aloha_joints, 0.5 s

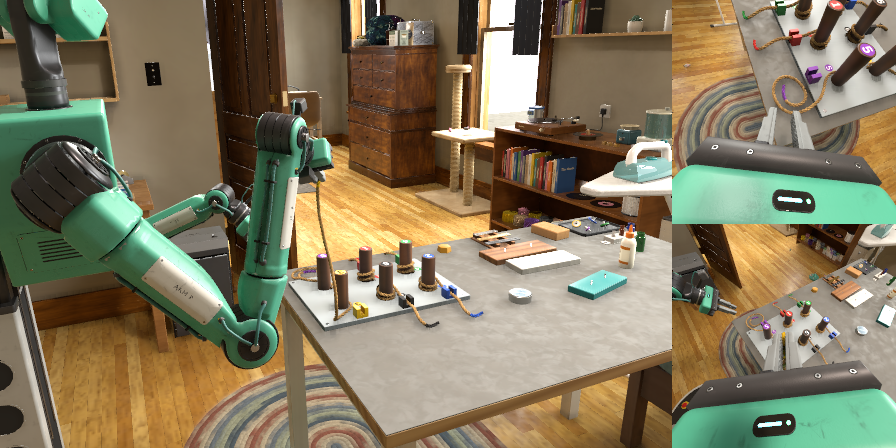R joints 37 3 -3 131 47 -112 158, 528 -108 1157, 53 64 -56, 83 -51 21, 6. L joints 0 34 -9 125 -144 67 1, 530 254 883, 66 -32 -68, -44 -90 -1, 22. Torso joints 661. Base. Camera 145 -1182 1420, 35 89 -31, 93 -37 -3
[-0.007, 0.588, -0.155, 2.183, -2.522, 1.161, 0.018, 0.20, 0.642, 0.054, -0.056, 2.280, 0.815, -1.958, 2.763, 0.05, 0.661, 0.000, 0.000, 0.000]

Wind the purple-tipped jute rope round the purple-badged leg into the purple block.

[-0.007, 0.588, -0.155, 2.182, -2.522, 1.161, 0.018, 0.20, 0.644, 0.055, -0.053, 2.278, 0.816, -1.958, 2.762, 0.00, 0.661, 0.000, 0.000, 0.000]
